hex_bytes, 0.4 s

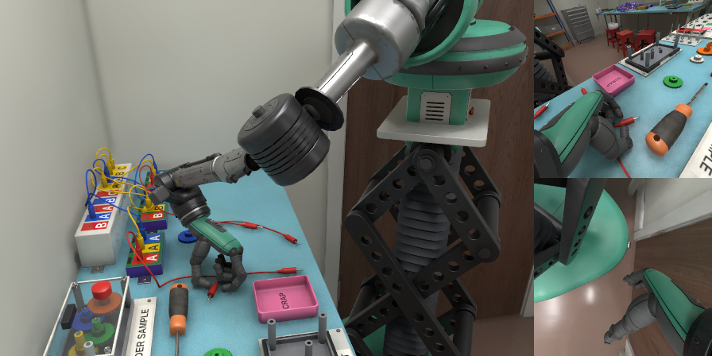R 457 869 1138, 64 73 -24, -64 68 37, 96, tips 15 -12 123, 21 106 124, 4 106 125, -13 107 122, -28 104 102. L -106 523 642, -11 89 -44, -97 0 24, 8, tips 18 -31 106, 18 -64 107, 6 -44 74, -10 -40 66, -22 -39 60. Base. Camera 1319, -1 42 91, 100 3 0

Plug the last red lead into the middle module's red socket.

8008008008008008000008008008008008008008008008008008008008008008007F87FE80080B8017E8FC58027C18018048417FD800800800800800800800800800800800800
